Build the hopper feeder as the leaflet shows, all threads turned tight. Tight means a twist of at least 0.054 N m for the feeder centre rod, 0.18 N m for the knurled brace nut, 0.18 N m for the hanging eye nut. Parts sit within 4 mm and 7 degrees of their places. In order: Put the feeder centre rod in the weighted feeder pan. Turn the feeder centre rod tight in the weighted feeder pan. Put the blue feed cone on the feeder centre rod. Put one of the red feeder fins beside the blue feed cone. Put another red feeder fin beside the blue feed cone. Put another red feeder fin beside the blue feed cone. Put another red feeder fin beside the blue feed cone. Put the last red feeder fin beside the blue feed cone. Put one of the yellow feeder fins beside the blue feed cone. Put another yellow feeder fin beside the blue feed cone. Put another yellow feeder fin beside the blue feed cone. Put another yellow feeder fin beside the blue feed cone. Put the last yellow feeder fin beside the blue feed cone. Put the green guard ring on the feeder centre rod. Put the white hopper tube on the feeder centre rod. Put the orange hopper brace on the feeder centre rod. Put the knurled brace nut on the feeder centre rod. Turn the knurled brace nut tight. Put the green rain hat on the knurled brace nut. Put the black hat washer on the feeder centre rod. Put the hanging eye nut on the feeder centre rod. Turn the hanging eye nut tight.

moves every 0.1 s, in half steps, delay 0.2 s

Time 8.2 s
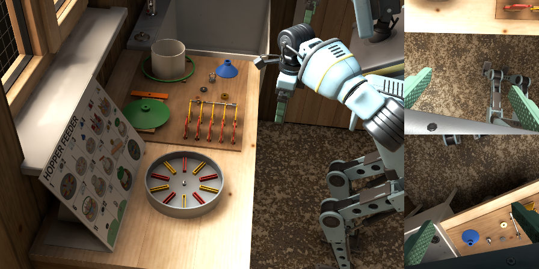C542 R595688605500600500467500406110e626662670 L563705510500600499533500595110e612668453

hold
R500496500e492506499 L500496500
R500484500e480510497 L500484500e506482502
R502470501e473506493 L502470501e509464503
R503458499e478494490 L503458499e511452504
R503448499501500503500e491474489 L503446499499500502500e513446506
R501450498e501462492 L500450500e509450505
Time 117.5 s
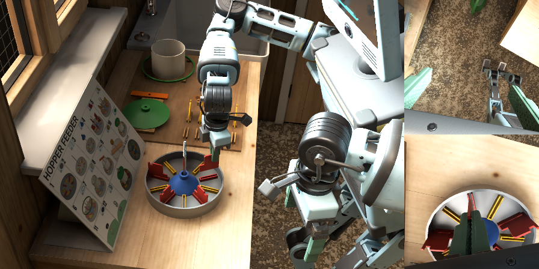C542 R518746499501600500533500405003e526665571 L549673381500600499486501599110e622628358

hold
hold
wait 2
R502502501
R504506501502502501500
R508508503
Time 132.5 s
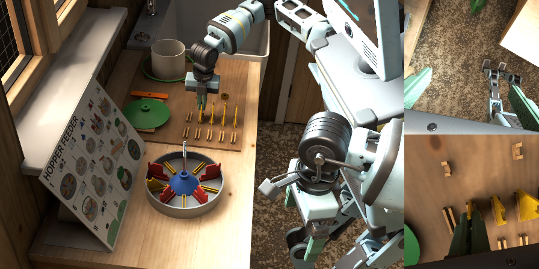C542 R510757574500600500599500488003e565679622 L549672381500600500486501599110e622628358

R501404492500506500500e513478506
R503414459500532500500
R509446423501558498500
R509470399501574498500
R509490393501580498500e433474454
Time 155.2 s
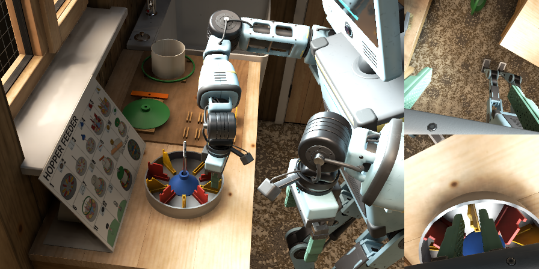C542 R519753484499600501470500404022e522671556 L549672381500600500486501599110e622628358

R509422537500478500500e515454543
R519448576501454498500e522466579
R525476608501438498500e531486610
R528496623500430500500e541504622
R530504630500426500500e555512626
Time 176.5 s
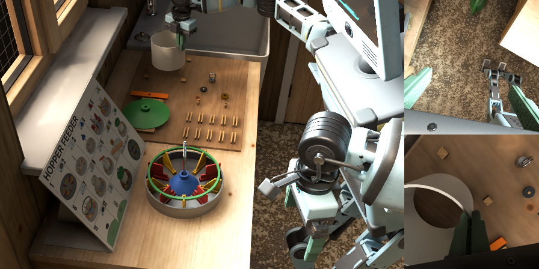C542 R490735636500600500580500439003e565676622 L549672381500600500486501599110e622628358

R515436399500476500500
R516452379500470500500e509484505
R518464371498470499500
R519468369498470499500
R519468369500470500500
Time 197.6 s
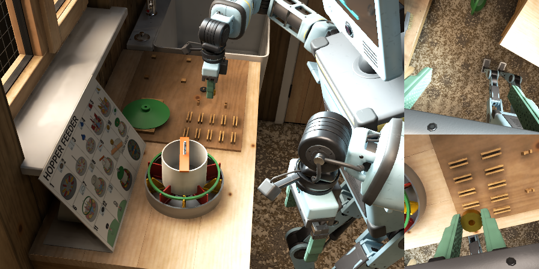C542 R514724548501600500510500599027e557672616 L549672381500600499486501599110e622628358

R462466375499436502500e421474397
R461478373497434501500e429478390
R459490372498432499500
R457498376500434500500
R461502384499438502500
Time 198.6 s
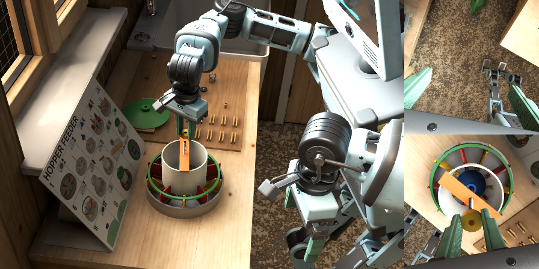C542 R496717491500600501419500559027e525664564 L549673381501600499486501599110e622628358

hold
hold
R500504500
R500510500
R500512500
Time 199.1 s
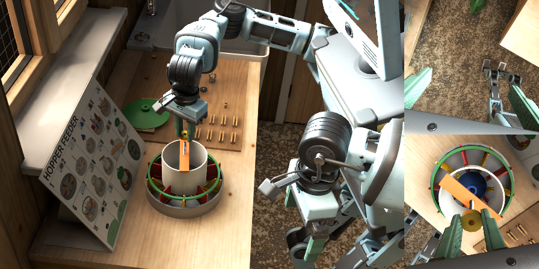C542 R496717491500600500419500558027e524665563 L549672381500600500486501599110e622628358

R498512499
R498510499
R500510500
R500512500
R500512500
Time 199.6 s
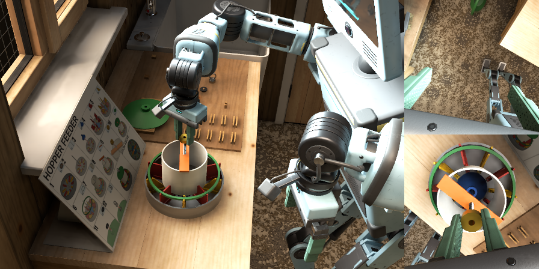C542 R496720491500600500419500559027e524666563 L549672381500600500486501599110e622628358

R500512500
R500512500
R499512502
R500510500
R500510500
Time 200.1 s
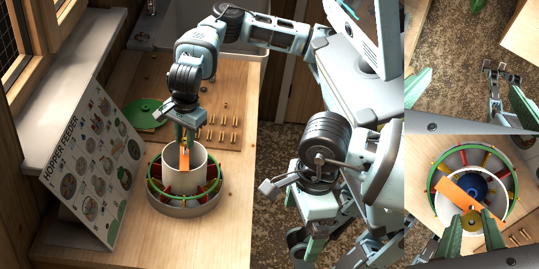C542 R496723491500600500419500559027e524668563 L549672381500600500486501599110e622628358

R500512500
R500512500
R500512500
R500510500
R500510500
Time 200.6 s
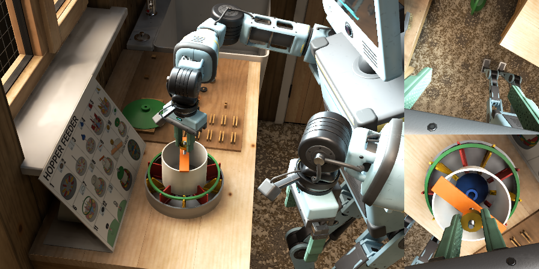C542 R496727491500600500419500559027e524670564 L549672381500600500486501599110e622628358

R500512500
R500512500
R500512500
R500510500
R500500500
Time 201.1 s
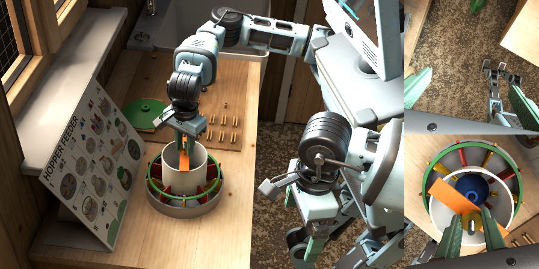C542 R496730491500600500419500559027e524671564 L549672381500600500486501599110e622628358

hold
hold
hold
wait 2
R497500501500508500500
R497500501500548500500
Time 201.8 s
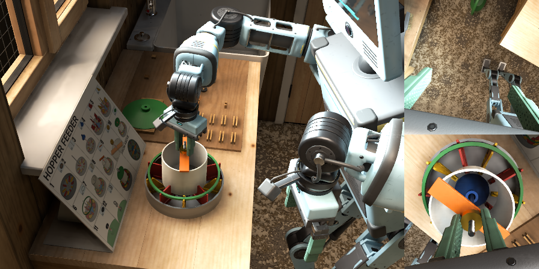C542 R496730491500600500419500559027e523672564 L549672381500600500486501599110e622628358

R499500502500592500500
R499500502500614500500e500492500
R500500500501616498500
R500500500501618498500e501490498
R500500500501618498500
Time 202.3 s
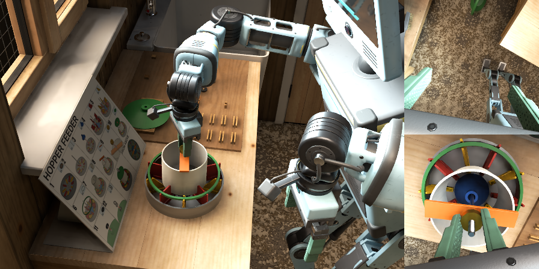C542 R496730491500600500473500596027e524671564 L549673381500600500486501599110e622628358

R500500500501618498500
R502500501501618498500e502492501
R502500501499618497500
R501500498499618497500e501486496
R501500498499618497500
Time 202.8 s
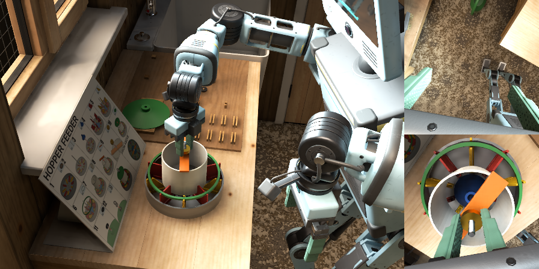C542 R496730492500600500573500568027e524669564 L549672381500600500486501599110e622628358

R501500498501618498500
R501500498501618498500
R501500498499618497500e501490498
R501500498499618497500
R501500498499618497500
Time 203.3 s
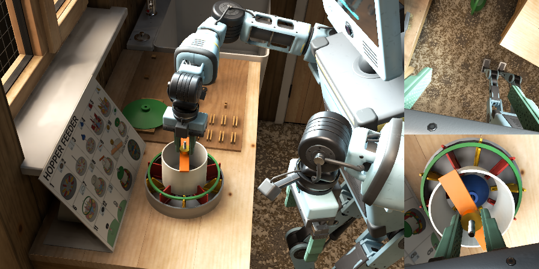C542 R496730492500600500594500466027e524667563 L549672381500600499486501599110e622628358

R499500497499618497500e501488496
R499500497499618497500
R499500497499618497500
R499500497499618497500e503488499
R499500497498618499500
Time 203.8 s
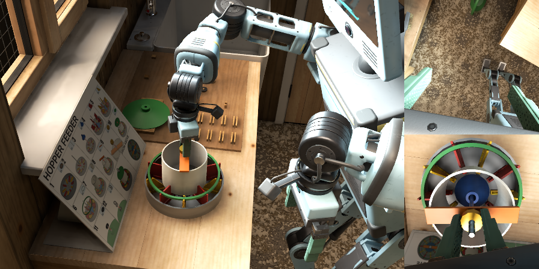C542 R496730491500600501513501401027e524664562 L550672381500600500486501599110e622628358

R499500497498618499500
R498500499498618499500e503488499
R498500499498618499500
R498500499499618497500e503482492
R498500499499610497500
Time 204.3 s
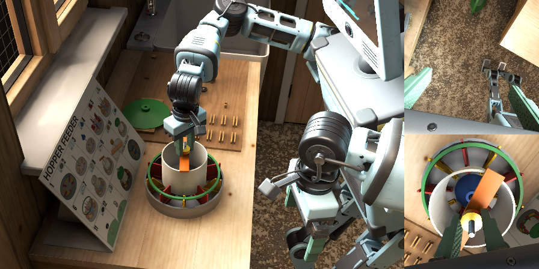C542 R496730491500600500417500444027e525661562 L549672381500600500486501599110e622628358

R498500499500570500500
R498500499500526500500
hold
hold
R498500499500500500510
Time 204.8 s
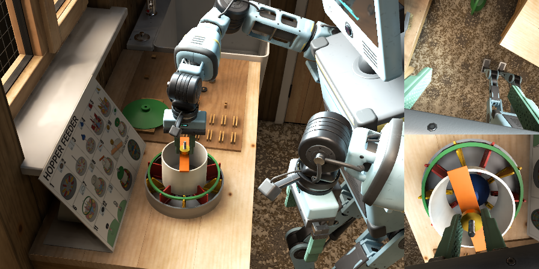C542 R496730491500600500400500504027e525658561 L549672381500600500486501599110e622628358

hold
hold
hold
R502500501500492500500
R502500501500452500500
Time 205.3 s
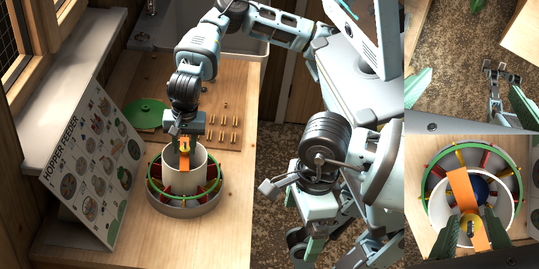C542 R496730491500600500400500505037e525658561 L549672381500600500486501599110e622628358

R502500501499410502500
R499500502499392502500e498512506
R499500502502386501500
R500500500500386500500e497510501
R501502498500386500500
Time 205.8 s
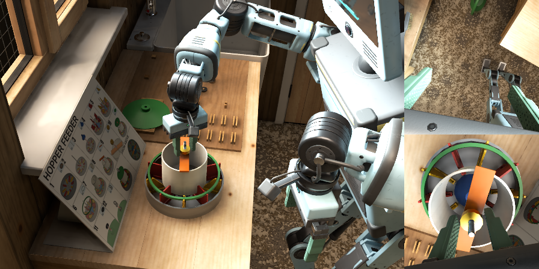C542 R496730491500600500418500443037e525660562 L549672381500600500486501599110e622628358

R500500500499386502500
R499500502499388502500e499510504
R499500502500388500500
R500500500500386500500
R500502500500386500500e498510499
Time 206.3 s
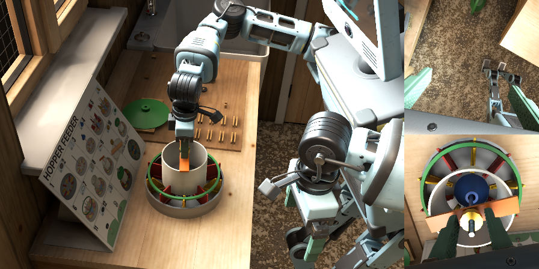C542 R496730491500600500509500400037e524664563 L549672381500600500486500599110e622628358

R500500500499386502500
R501498498499386502500
R500502500500386500500e498508499
R498500499500386500500
R500500500499388502500
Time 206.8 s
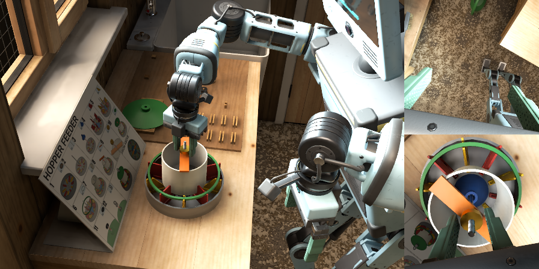C542 R496730491500600500592500460037e524667563 L549672381500600500486501599110e622628358

R500500500499386502500e500504500
R502500501501386503500
R500498500499386502500
R500502500500388500500e498508499
R498500499500388500500
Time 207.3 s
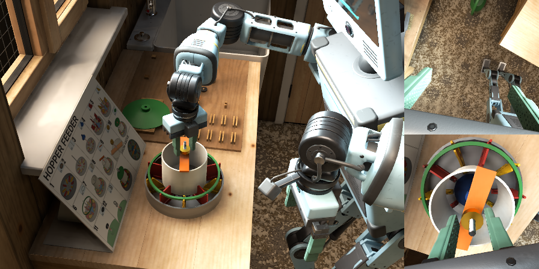C542 R496730491500600500580500560037e524669563 L549672381500600500486501599110e622628358

R500500500499386502500
R502500501499386502500e499504502
R500500500500386500500
R500500500500386500500
R500500500499394502463e500502500
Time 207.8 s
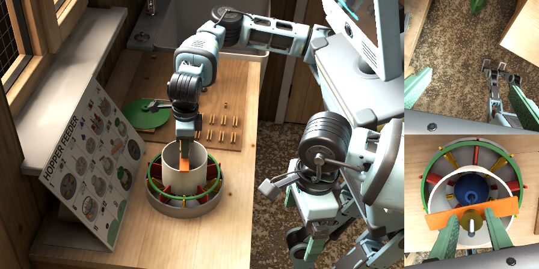C542 R496730491500600500487500599037e524671564 L549672381500600500486501599110e622628358

R500500500499434502500
R500498500500476500500
R500500500
R500500500500508500500
R500500500500548500500
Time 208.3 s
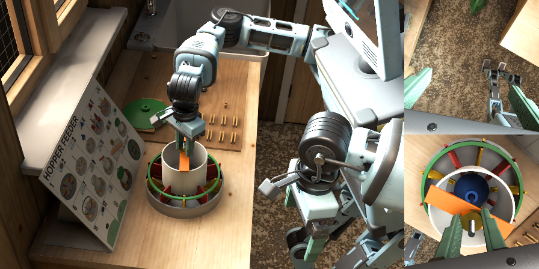C542 R496730491500600500432500574027e523672563 L549672381500600500486501599110e622628358

R500500500500590500500
R500500500500610500500e501490498
R500500500501614498500
R500500500501616498500
R500500500500616500500e500494500
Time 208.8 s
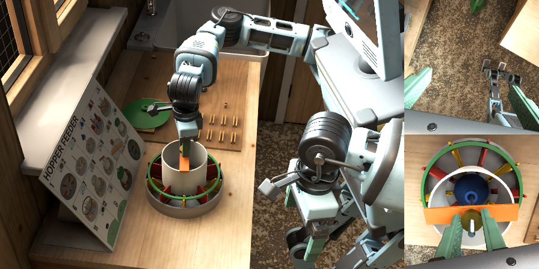C542 R496730491500600500491500600027e523671564 L549672381500600500486501599110e622628358

R500500500498614499500
R500500500498614499500e502490501
R501500498499614497500
R501500498499614497500
R501500498500616500500e501492498
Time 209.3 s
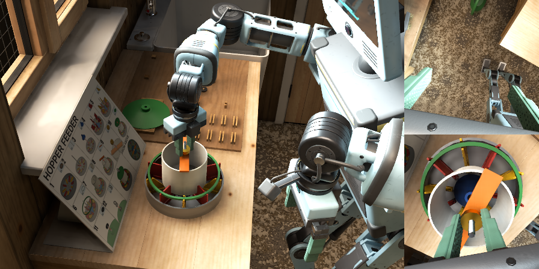C542 R496730491500600500583500556027e524669563 L549672381500600500486501599110e622628358

R499500497500616500500
R498500499498614499500e501488498
R498500499498614499500
R499500497499614497500
R499500497499616497500e501492498
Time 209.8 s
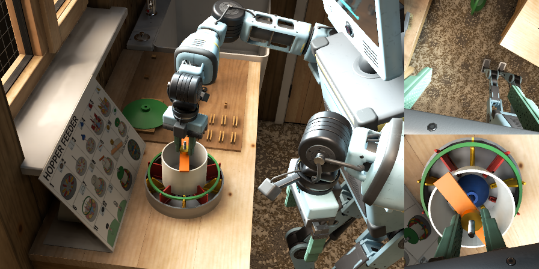C542 R496730491500600500589500454027e524667563 L550672381500600500486501599110e622628358

R498500499498616499500
R498500499498614499500e503486499
R498500499498614499500
R498500499498614499500
R498500499498614499500e501488496
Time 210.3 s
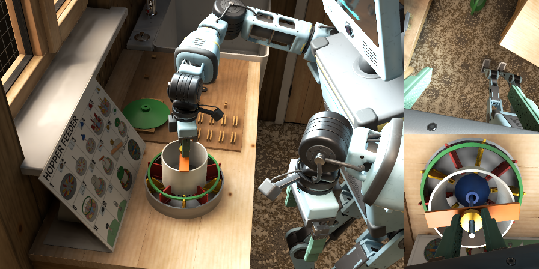C542 R496730491500600501503501400027e524664562 L550672381500600500486500599110e622628358

R498500499498614499500
R498500499498616499500
R498500499498616499500e503484497
R498500499498614499500
R500500500498606499500
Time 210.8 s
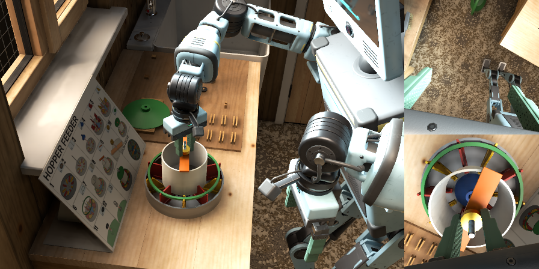C542 R496731491500600501414500449027e525661562 L550672381500600500486501599110e622628358

R500500500500568500500
R500500500500526500500
hold
hold
R500500500500498500510
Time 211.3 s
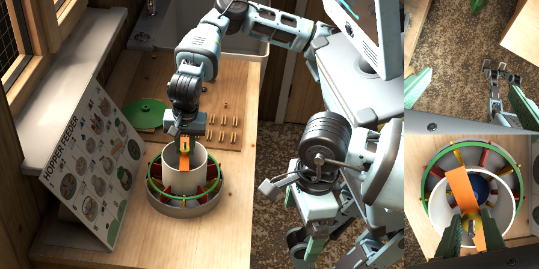C542 R496731491500600501400500509027e525659561 L549672381500600500486501599110e622628358

hold
hold
hold
R500500500500492500500
R500500500498454499500e499502502
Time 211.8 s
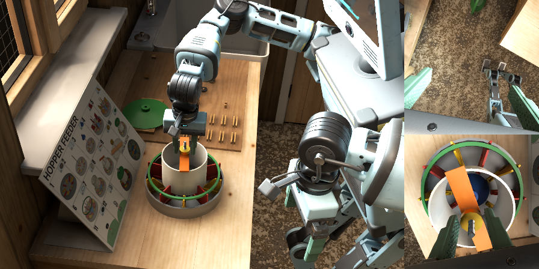C542 R496731491500600501400500508037e525659561 L549672381500600500486501599110e622628358

R500500500498412499500
R500500500499392502500
R500500500499388502500e497510501
R500500500500386500500
R498500499500386500500
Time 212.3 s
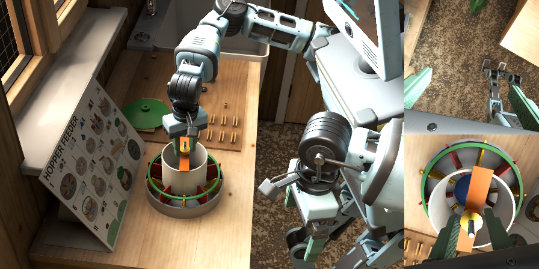C542 R496731491500600500416500446037e525661562 L549672381500600500486501599110e622628358

R500500500499386502500e497512501
R500500500499386502500
R500500500499386502500
R499502502502388501500e498508499
R500500500502388501500
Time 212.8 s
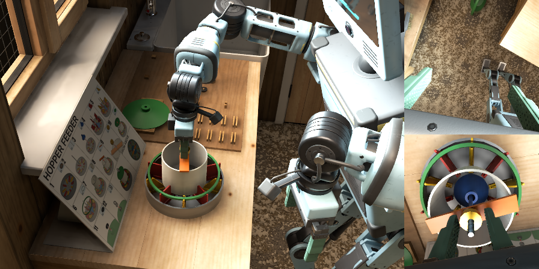C542 R496731491500600500506500400037e524664563 L549672381500600500486501599110e622628358

R501500498500386500500
R500500500500386500500e499508502
R499500502499386502500
R500500500499386502500
R500500500500386500500e498508499
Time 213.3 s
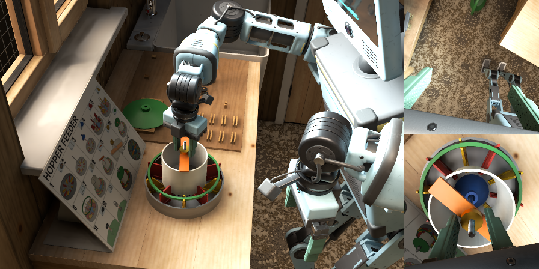C542 R496731491500600500590500456037e524667563 L549672381500600500486501599110e622628358

R500500500500388500500
R500500500499388502500e499506502
R500500500499386502500
R500498500499386502500e499504497
R500500500500386500500
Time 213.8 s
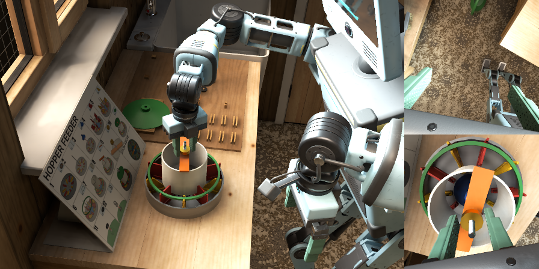C542 R496731491500600500583500556037e524669564 L549672381500600500486500599110e622628358

R500500500500386500500
R500502500499386502500e499502497
R500500500499386502500
R500500500499388502500
R500502500500394500463
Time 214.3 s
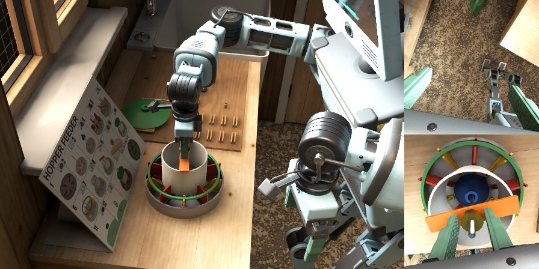C542 R496731491500600500491500600037e524671564 L549672381500600500486501599110e622628358

R500500500500432500500e500500500
hold
hold
R500500500500508500500
R500500500500546500500
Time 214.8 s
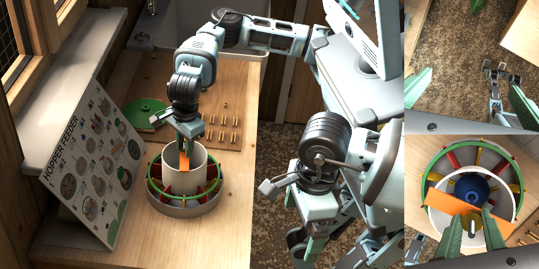C542 R496731491500600500436500576027e523672564 L549672381500600500486501599110e622628358

R500500500500590500500
R500500500500610500500e500492500
R500500500500614500500
R500500500501614498500
R500500500501612498500e501488496
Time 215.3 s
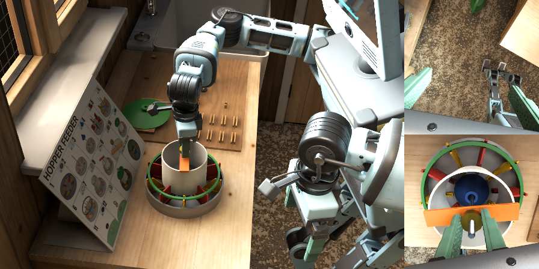C542 R496731491500600500495500600027e523671564 L549673381500600500486501599110e622628358

R501500498501612498500
R501500498501614498500
R501500498501614498500
R501500498499614497500e501490498
R501500498499614497500
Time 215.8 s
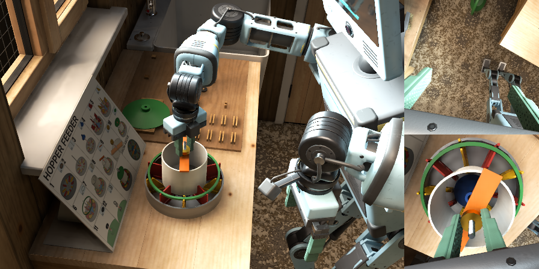C542 R496731491499600500585500553027e524670563 L549672381500600499486501599110e622628358

R499500497499614497500
R499500497499614497500e501492498
R499500497499614497500
R499500497499612497500
R499500497499614497500e501488496
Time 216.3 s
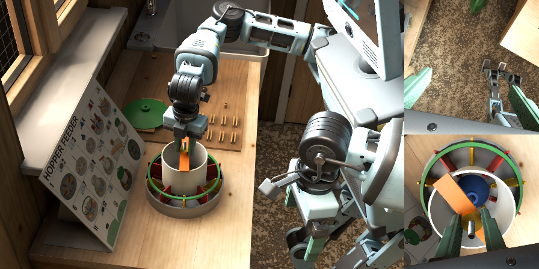C542 R496731492499600500588501453027e524667563 L550672381500600499486501599110e622628358

R499500497498614499500
R499500497498614499500
R498500499498614499500e502490501
R498500499498614499500
R498500499498614499500
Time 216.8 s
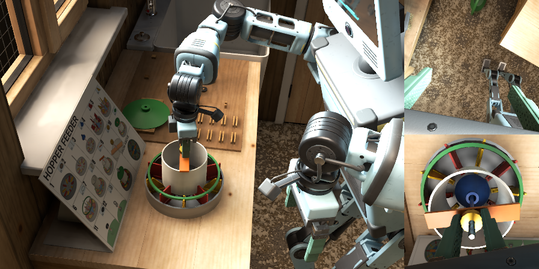C542 R496731491500600501502501400027e524665562 L549672381500600500486501599110e622628358

R498500499498612499500e503486499
R498500499498612499500
R498500499498614499500
R498500499500614500500e503486497
R498500499500606500500
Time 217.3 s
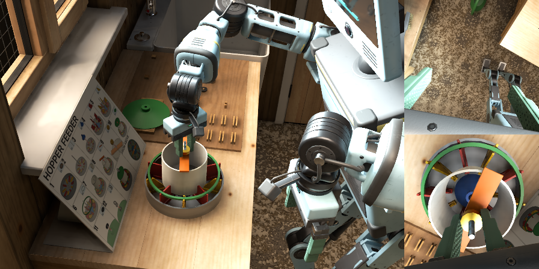C542 R496731491500600500414500448027e525661562 L550672381500600500486501599110e622628358

R500500500500566500500
R500500500500526500500
hold
hold
R500500500500498500510
